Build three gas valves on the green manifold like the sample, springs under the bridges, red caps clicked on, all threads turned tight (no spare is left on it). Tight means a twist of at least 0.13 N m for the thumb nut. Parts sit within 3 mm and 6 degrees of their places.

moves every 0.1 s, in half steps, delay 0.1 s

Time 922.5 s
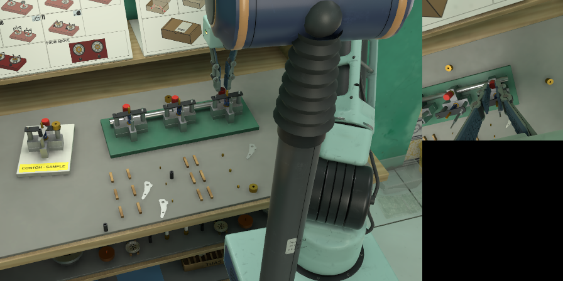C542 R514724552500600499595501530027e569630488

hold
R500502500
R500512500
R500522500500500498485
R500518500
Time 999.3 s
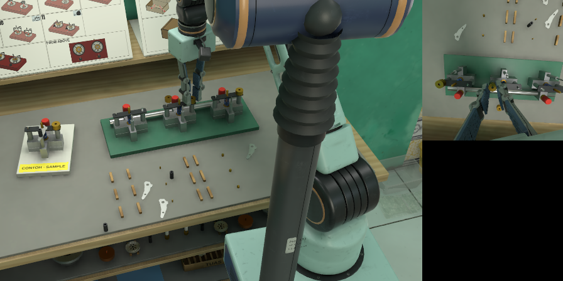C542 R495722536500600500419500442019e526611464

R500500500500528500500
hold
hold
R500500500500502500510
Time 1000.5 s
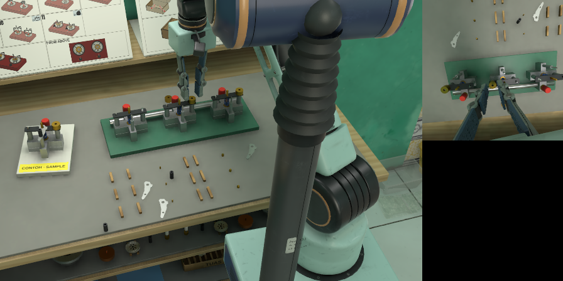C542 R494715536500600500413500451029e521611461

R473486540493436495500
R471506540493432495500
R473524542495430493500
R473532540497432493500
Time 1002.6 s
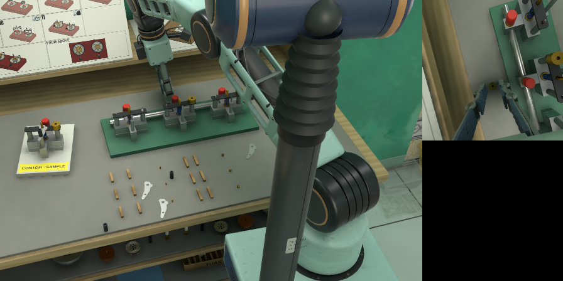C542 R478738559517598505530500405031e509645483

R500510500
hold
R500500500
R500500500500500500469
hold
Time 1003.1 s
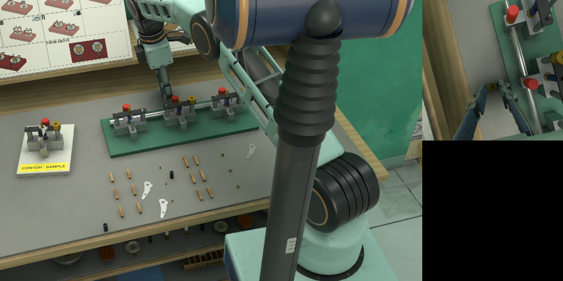C542 R478740559517598505530500405031e509646483

hold
hold
hold
hold
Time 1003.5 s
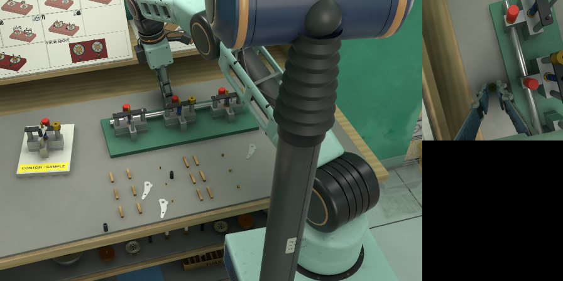C542 R478740559517598505530500405019e509646483

R499490496
R495470491
R488450474
R478438448
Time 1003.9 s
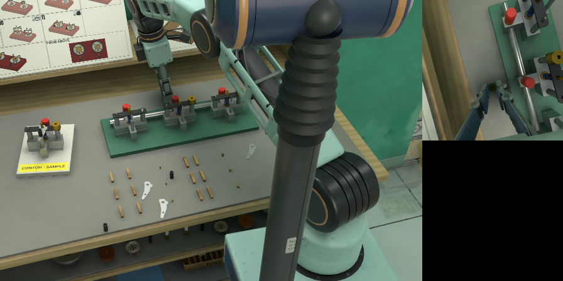C542 R478735558516598505530500405019e509641480

R472434428
R469438422
R465446417
R464452413
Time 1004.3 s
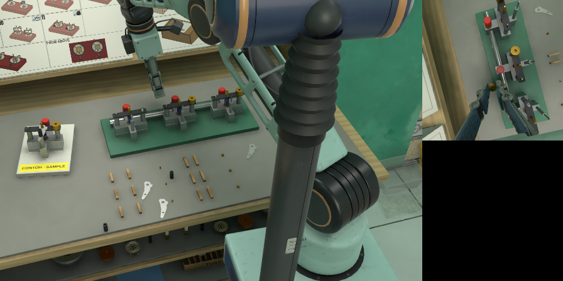C542 R471721542516599506530501405019e508625468

R469466422
R476488441
R484504463
R493510483
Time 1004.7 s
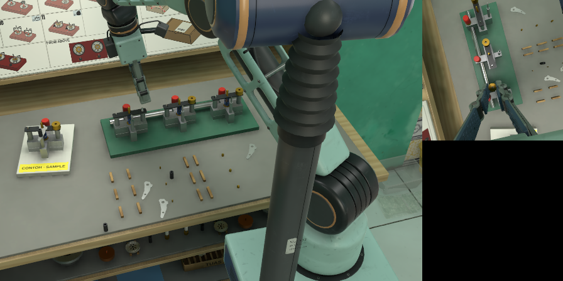C542 R465716527516598506530500405019e507619459

R500510498
R500508502
hold
hold
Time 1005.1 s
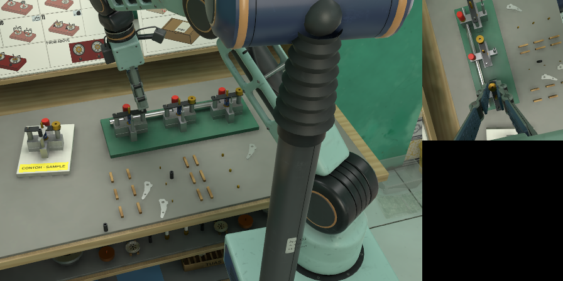C542 R464718526517599505530500405019e507619460

hold
R500504500
R500508500
R502508500
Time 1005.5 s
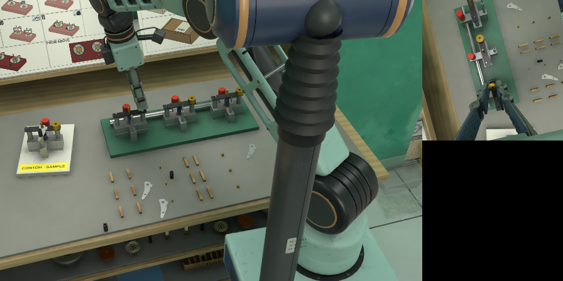C542 R464719526516599505530500405019e506620460

R502508500
R502510500
R500512500
hold
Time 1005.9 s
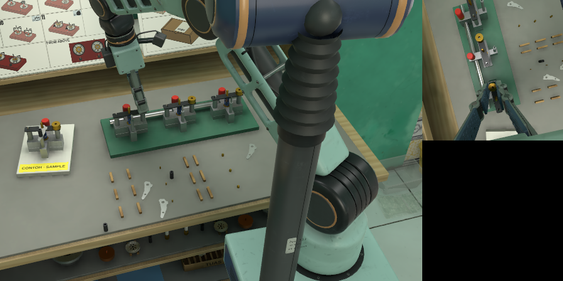C542 R464721526516599505530500405019e506620460

R500504500
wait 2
R500504500500498500510
R500504500500498500508
hold
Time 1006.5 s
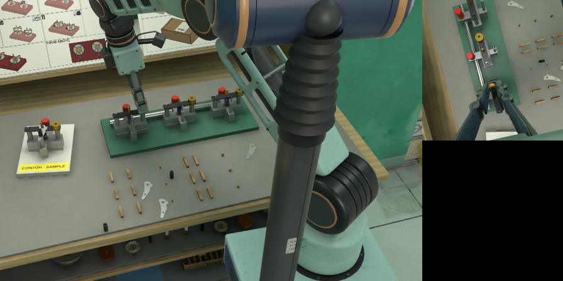C542 R464721526516598505531500405021e506620460

hold
R500498500497476504500
R502498498494434509500
R504496499492404511500e555468511
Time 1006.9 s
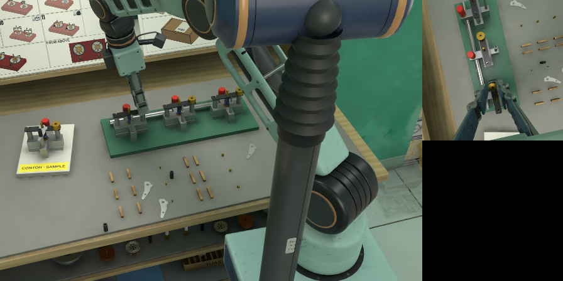C542 R464721526514599506544499410027e509618460

R504498501490394512500
R502504502486392510500
R502506502487394506500
R502506502487392504500
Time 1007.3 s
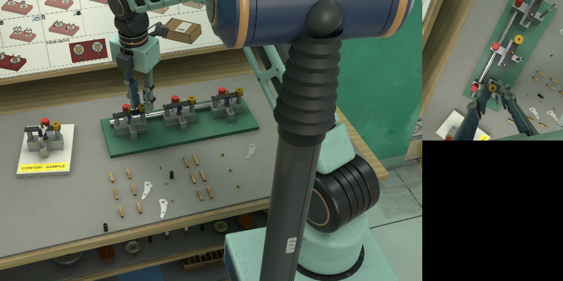C542 R465721526502600504595499469027e520615467

R502504502494392501500
R500502500498392502500
R498500498500392500500
R500500500500392500500
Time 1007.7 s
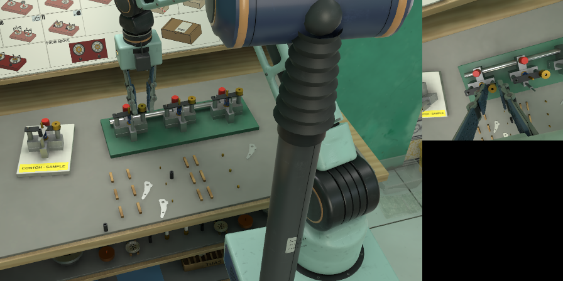C542 R465722526500600500587500549027e525617472

R500500502500394500500
R500500502500394500500
R500500500500394500500
R500500500500394500500e525514522
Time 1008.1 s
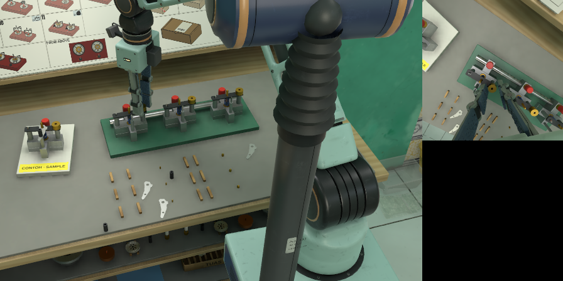C542 R465722526500600500524500597027e529619476

R500500498500392502500
R500500500500394502500
R500500500500394500500
R500502500500392500500
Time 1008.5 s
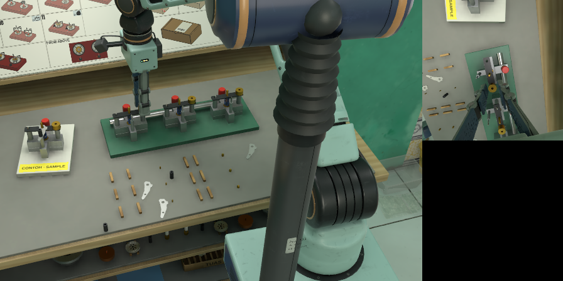C542 R465722526500600500446500584027e534623480

R500500500500392500500
R500500500500392500500
R498500500500394500500
R500500500500394500500
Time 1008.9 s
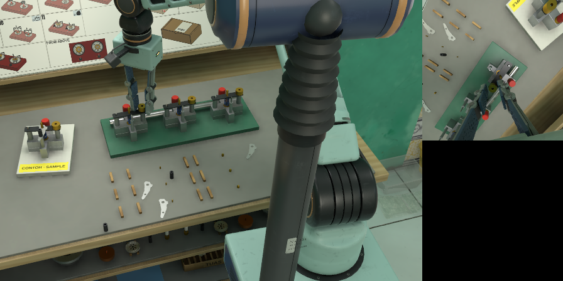C542 R465722526500600500404500528027e537625483

R500500500500392502500e523524522
R500500500500416502500
R500500500500460500500
R498500498500490500500
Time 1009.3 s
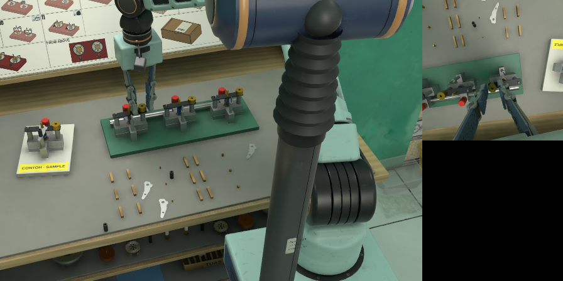C542 R465722526500600500412500453027e541630488

hold
hold
R500500500500548500487
R500500500500594500500
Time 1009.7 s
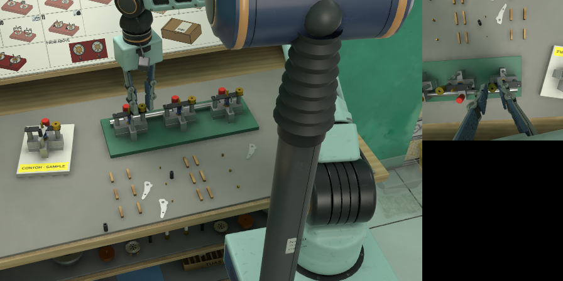C542 R465722526500600500410500456027e540629487

R500500500500610500500
R500500500500612500500
R500498500500614498500
R500498500500610498500e482486485
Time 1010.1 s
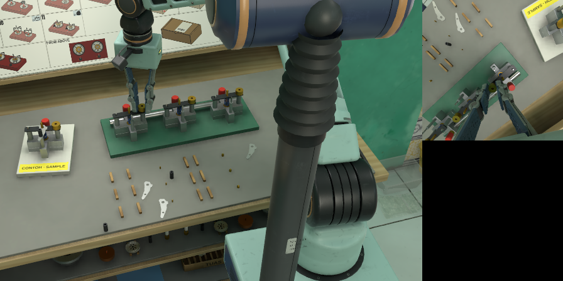C542 R465722526500600500404500527019e537625483

R500498500500610500500
R500498500500612500500
R500498500500612500500
R500498500500612500500
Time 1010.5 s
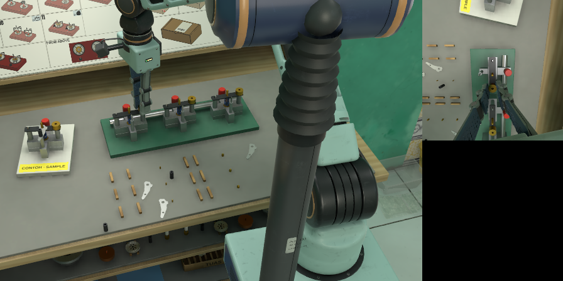C542 R465722526500600500455500589019e533622479

R500498500498612498500
R500498500498612498500
R500498500500612500500
R500498500500610500500
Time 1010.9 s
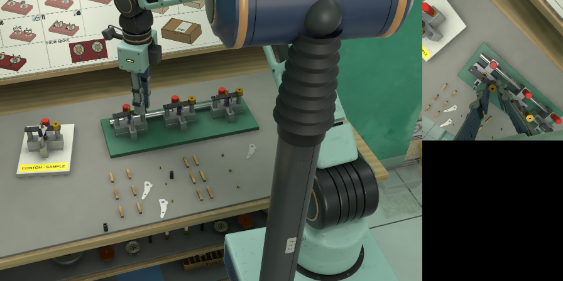C542 R465722526500600500548500587019e527618474

R500498500500610498500
R500498500500612498500
R500498500500610500500
R500498500500610500500e485496483
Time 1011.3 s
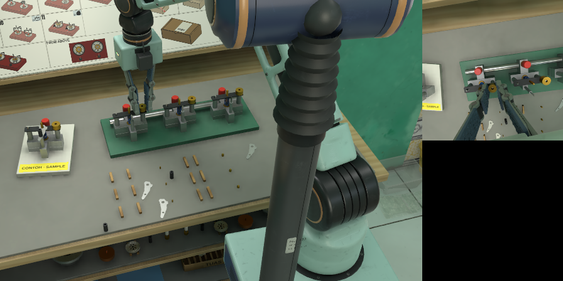C542 R465722526500600500597500522019e522617469

R500498500500612498500
R500496500500608498500
R500496500500612498500
R500496500500610498500
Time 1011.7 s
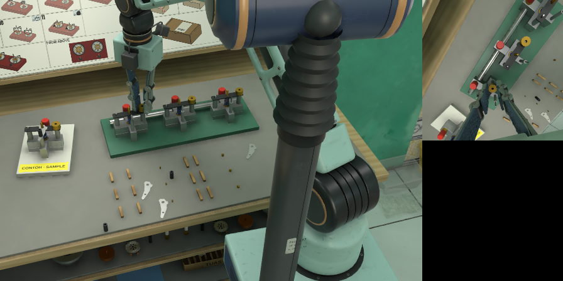C542 R465722526500600500581500442019e517616465

R500496500500612498500
R500496500500610498500
R500496500502612498500
R500496500502612498500
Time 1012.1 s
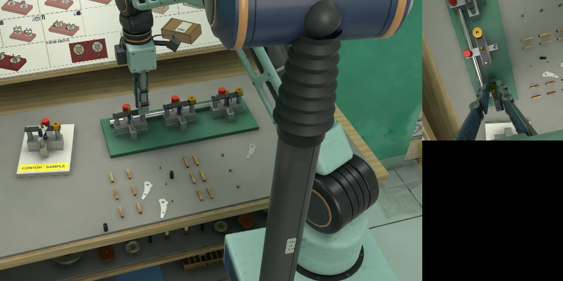C542 R465722526500600499521499402019e514616462

R500496500500612500500e484500487
R500496500500606500500
R500496500500564500500
hold
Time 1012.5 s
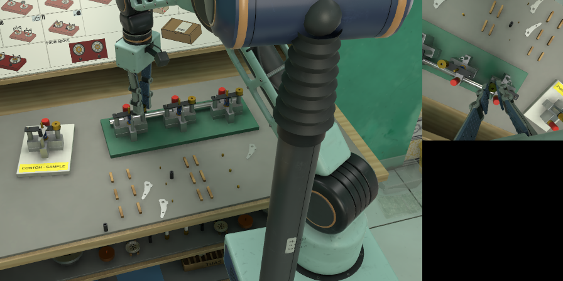C542 R465722526500600500441500419019e509617459

hold
R500496500500500500500
hold
R500496500500492500510
R500496500500452500506
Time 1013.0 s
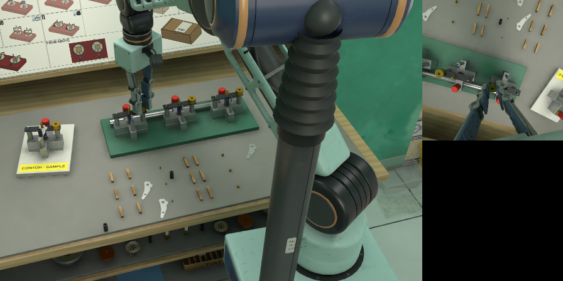C542 R465722526500600500435500424019e509617459

R500500498500408500500
R500502500500388500500
R502502500500386500500
R502502500500384500500
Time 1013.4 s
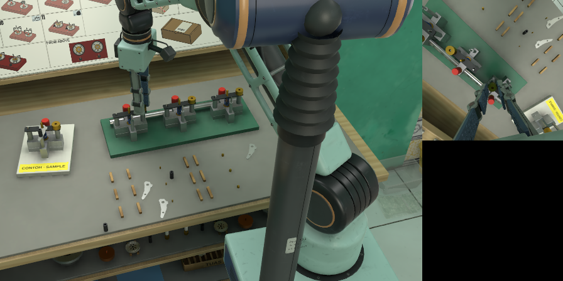C542 R465721526500600500497500400025e513616462

R500500498500384500500
R500500500500384502500
R500500500500388502500
R500500500500386500500
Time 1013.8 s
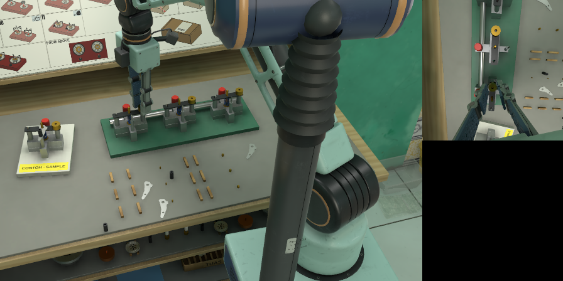C542 R465722526500600500575500433025e518616466

R500500500500384500500
R500500500500386500500e526506525
R500500500500388500500
R500500500498386500500
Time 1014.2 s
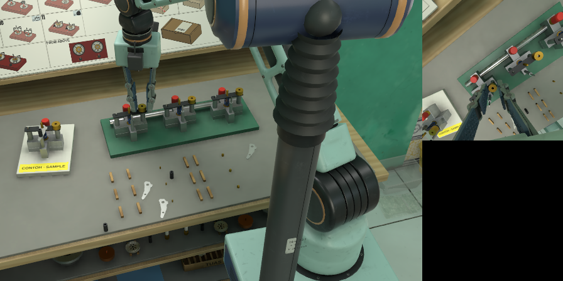C542 R465722526500600501599500515025e523617470

R500500500498386500500
R500500500500386502500
R500502498500388502500
R500502500500388500500
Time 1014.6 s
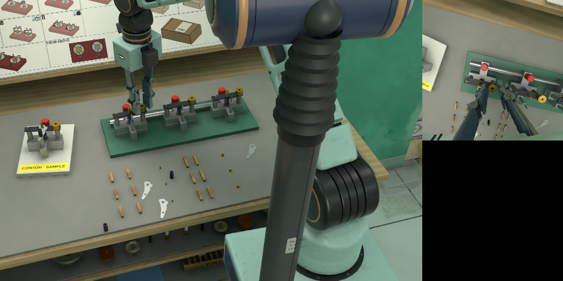C542 R465722526500600500552500585025e528619474

R500500500500386500500
R500498500500386500500
R502500500500388500500
R500500500500388502500e526516525
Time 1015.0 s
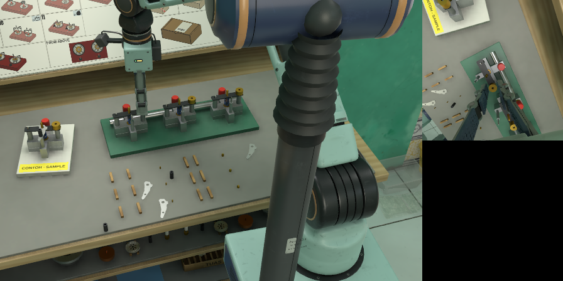C542 R465722526500600500468500595025e532621479

R500500500500386502500
R500502500500386500500
R500502500500392500500
R500500500500434500500
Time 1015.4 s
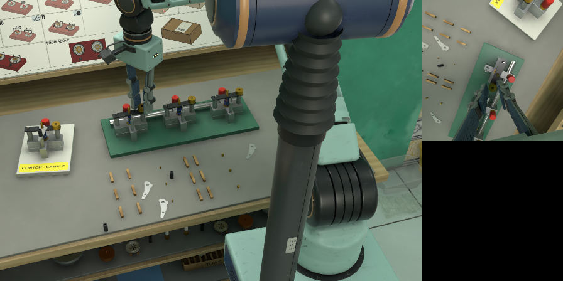C542 R465722526500600500407500538025e537625484

R502500500500478500500
hold
hold
R500500500500548500489
